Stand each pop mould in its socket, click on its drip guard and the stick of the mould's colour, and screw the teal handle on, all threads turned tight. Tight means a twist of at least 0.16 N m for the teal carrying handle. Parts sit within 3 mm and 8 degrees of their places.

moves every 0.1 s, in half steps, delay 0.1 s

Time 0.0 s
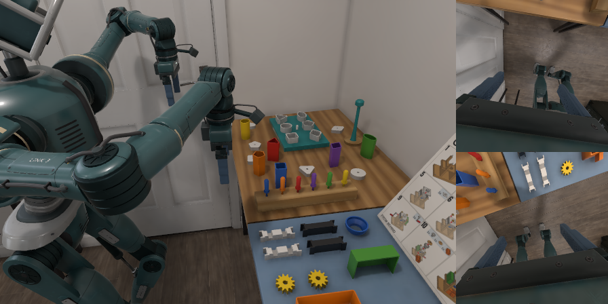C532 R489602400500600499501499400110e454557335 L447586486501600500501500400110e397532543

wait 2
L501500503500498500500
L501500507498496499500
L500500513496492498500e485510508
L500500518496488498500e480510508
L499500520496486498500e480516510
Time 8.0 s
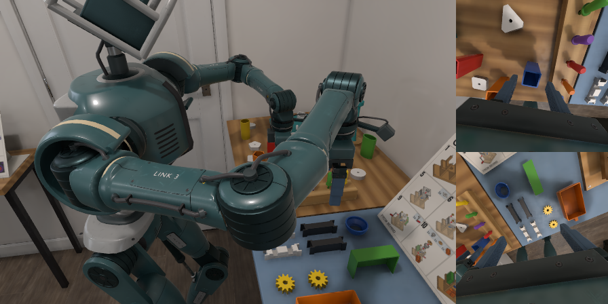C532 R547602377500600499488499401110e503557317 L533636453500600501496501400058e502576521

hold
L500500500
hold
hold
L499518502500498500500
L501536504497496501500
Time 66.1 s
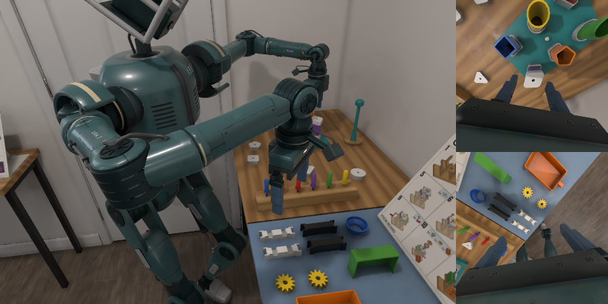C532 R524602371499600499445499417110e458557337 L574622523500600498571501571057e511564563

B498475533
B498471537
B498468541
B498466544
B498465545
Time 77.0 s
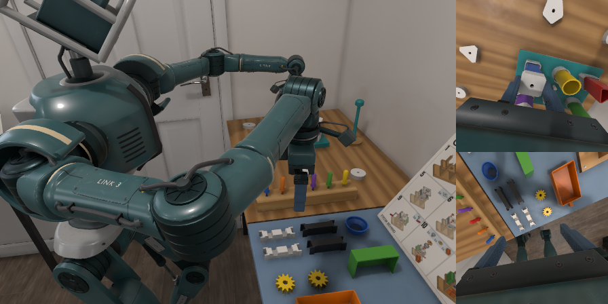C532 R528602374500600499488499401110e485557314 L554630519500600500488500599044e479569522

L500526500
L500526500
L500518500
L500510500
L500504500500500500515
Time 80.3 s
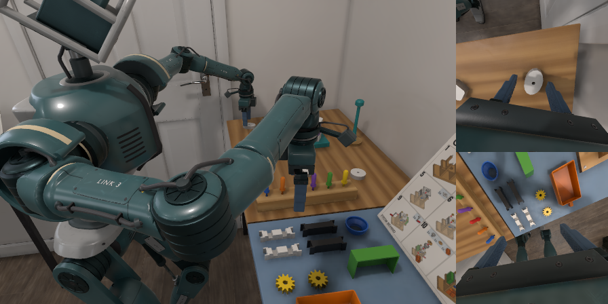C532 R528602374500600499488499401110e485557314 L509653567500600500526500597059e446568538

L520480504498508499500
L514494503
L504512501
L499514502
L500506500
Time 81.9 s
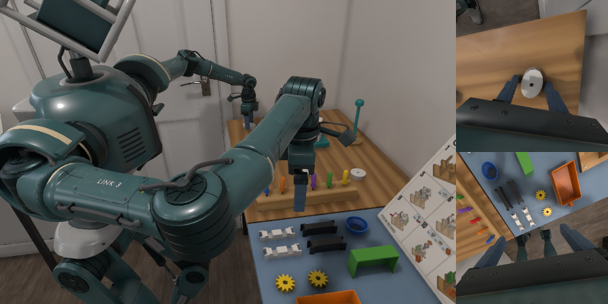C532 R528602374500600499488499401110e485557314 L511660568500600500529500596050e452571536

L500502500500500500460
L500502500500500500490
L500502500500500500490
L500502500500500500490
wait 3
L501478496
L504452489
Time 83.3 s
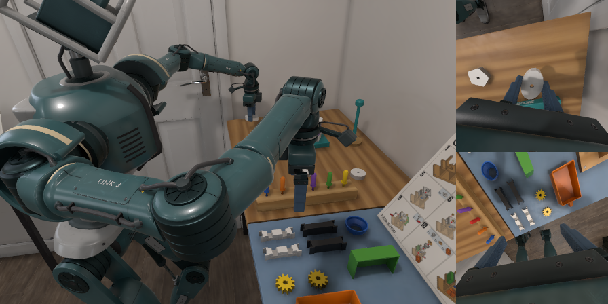C532 R528602374500600499488499401110e485557314 L515642554500600500529500596039e445567538

L518438426
L518438426
L516438427
L518440428
L518440426
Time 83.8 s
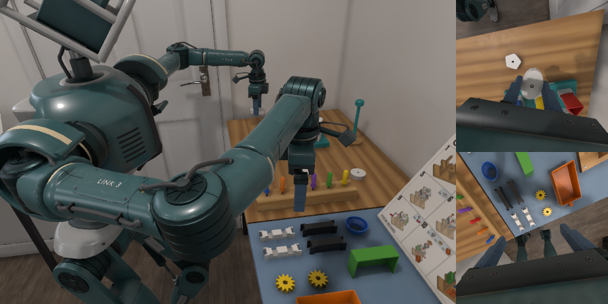C532 R528602374500600499488499401110e485557314 L520625534500600500529500596039e445565538

L518440426
L518440428
L516442432
L514446437500500500500
L512460451
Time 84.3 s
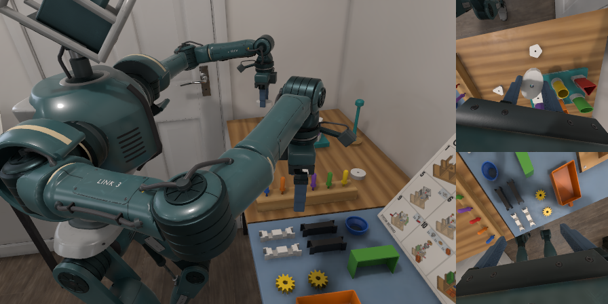C532 R528602374500600499488499401110e485557314 L525608514500600500529500596039e454566536

L507474466
L503488484
hold
hold
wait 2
L500500500 B501502500
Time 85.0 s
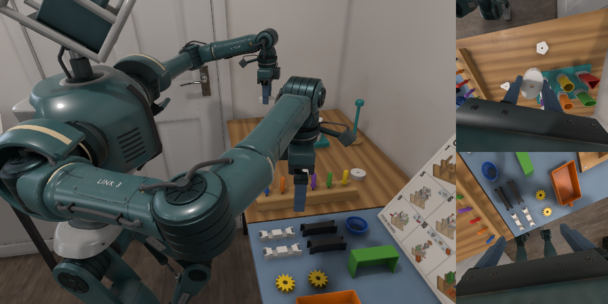C532 R528602374500600499488499401110e485557314 L527604508500600500529500596039e459566534

B504507500
B509513501
B513519502
B517525503
B519529503
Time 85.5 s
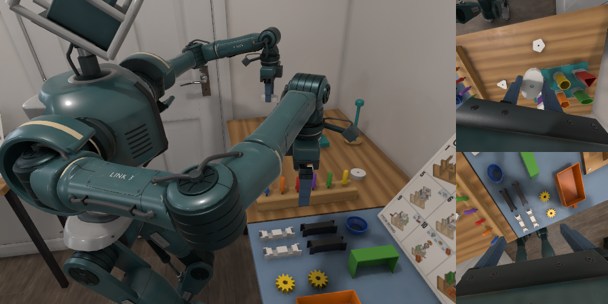C532 R532602379500600499488499401110e490557319 L530603513500600500529500596039e462566539

B521532503
B522533502
B522532502
B520531503
B518528503
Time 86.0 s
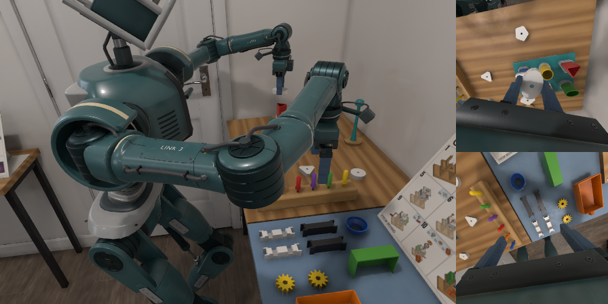C532 R546602397500600499489499401110e504557336 L543604530500600500528500596039e475566556

B516523502
B512517502
B508511501
B503505500
hold
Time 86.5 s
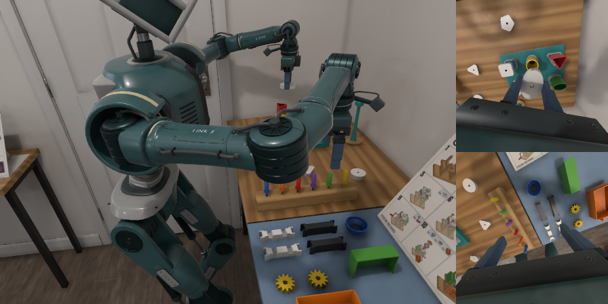C532 R556602408499600499490499400110e514557347 L551604542500600500527500596039e483566567

hold
hold
hold
L506506506500510500500
L514510515500520500500
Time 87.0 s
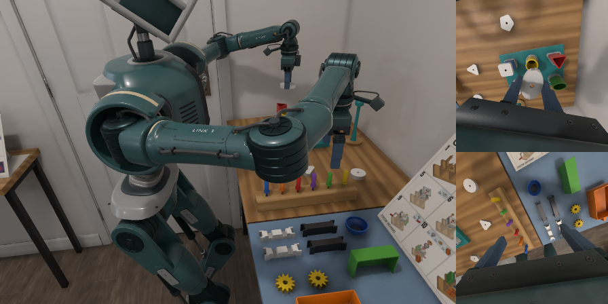C532 R556602408500600499490499400110e514557347 L551604542500600500527500596039e483566567

L520516522500528500500
L523520525500534500500
L523520525500536500500
L525520526501536498500
L524520528501536498500
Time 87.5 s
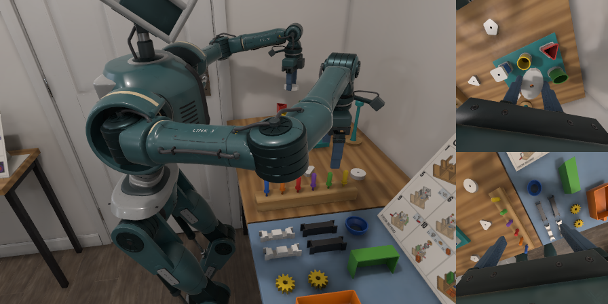C532 R556602408500600499490499400110e514557348 L556608548500600500553500585039e485567566

L524520528500536500500
L525520526500536500500
L525520526501538498500
L524520528501536498500
L524520528500536500500
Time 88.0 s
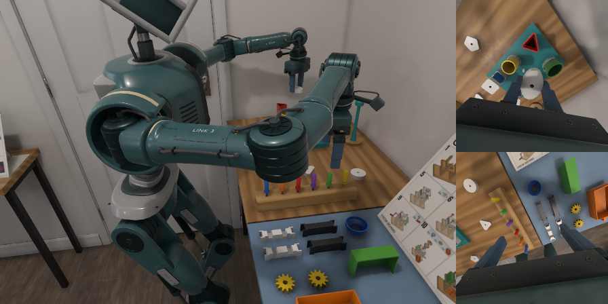C532 R556602408500600499490499400110e514557348 L563614556500600500579500561039e489568564

L524520528500538500500
L525520526501536498500
L525520526501536498500
L525522526500536500500
L521532524500532500500
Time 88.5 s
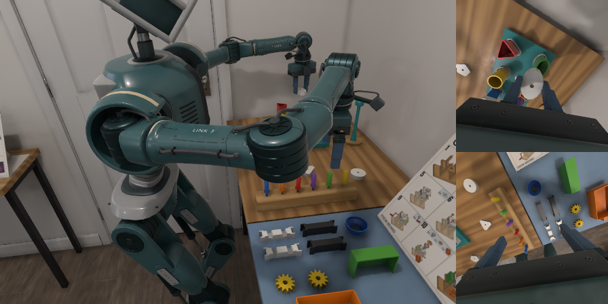C532 R556602408500600499490499400110e514557348 L570619563501600500595499530039e495570561

L517540519501526498500
L509536510501514498500
L501528503
L500518500
hold
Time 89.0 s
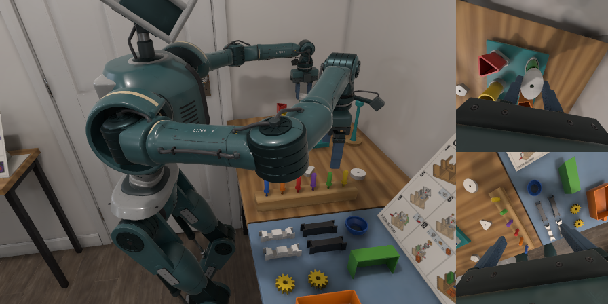C532 R556602408500600499490499400110e514557348 L573628567501600500599499512039e498573559

hold
hold
hold
L499504502501500503500
L501508503503500503500
L502512501
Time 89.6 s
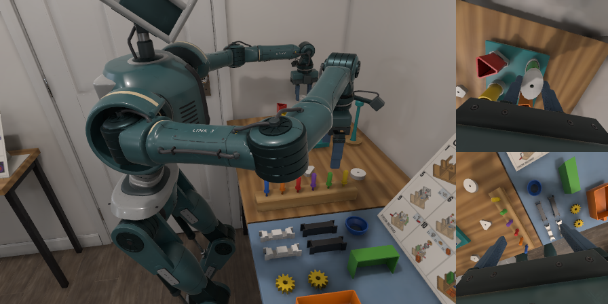C532 R556602408500600499490499400110e514557348 L573630568500600500599500512039e499573558

L500516500
L500520500
L500522500
L500522500
L500522500
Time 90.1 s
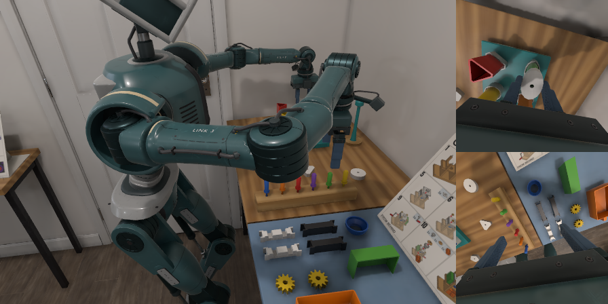C532 R556602408500600499490499400110e514557348 L574635568500600501599500512039e500575558

L498522499
L500526500
hold
L500522500
L500508500
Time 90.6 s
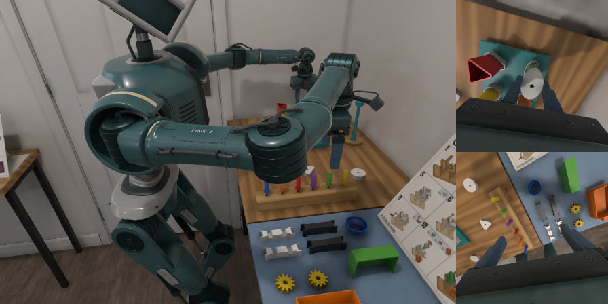C532 R555602408500600499490499400110e514557348 L574635568500600501599499512039e500575557

L500492500
L500476500
L500464500
L498472499
L500490500
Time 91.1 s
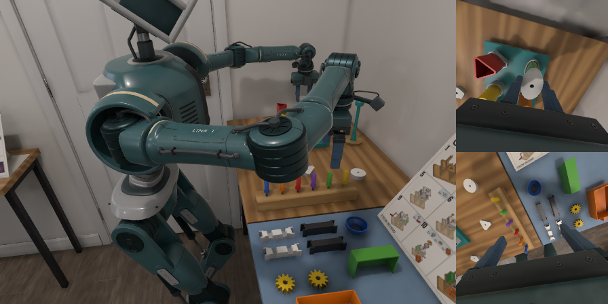C532 R556602408500600499490499400110e514557348 L574630568500600501599500512039e499574558

hold
hold
hold
L500512500
L500524500
L500526500
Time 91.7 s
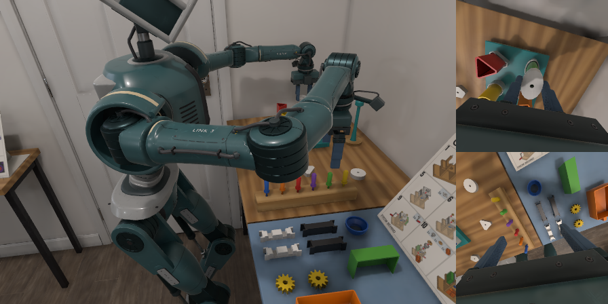C532 R556602408500600499490499400110e514557348 L574631568500600501599500512039e499574558

L498520499
L500510500
L500504500500500500515
hold
L500502500
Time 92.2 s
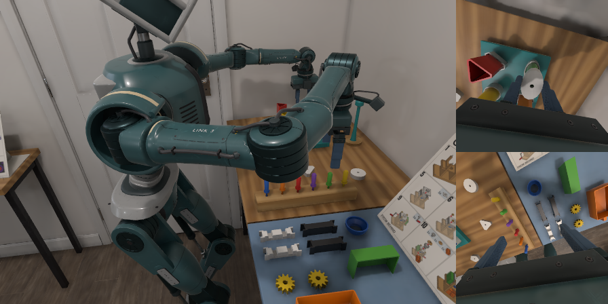C532 R556602408500600499490499400110e514557348 L574635568500600501599500512043e500575558

hold
L500502500
hold
hold
L501472498500502500500
L501448490501504498515
